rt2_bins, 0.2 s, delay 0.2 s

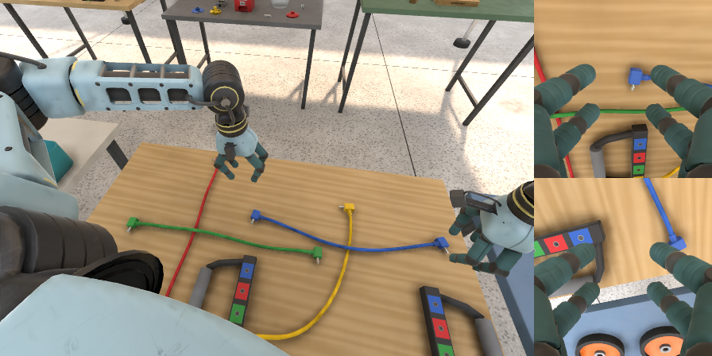R 453 -191 162, 0 0 -100, 99 11 0, 41, tips 19 -28 131, 19 28 131, -19 29 130, -19 -29 131. L 411 274 144, 6 -7 -100, 32 -94 8, 41, tips 18 29 131, 19 -29 131, -19 -28 131, -19 28 131. Base. Camera 118 39 588, 53 31 -79, 51 -86 0

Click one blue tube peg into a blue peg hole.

0 128 128 128 128 128 128 162 128 128 128 128 128 128 128 128 128 128 128 128 125 122 127 128 133 172 161 128 128 128 128 128 128 128 128 128 128 128 128 128 128 128
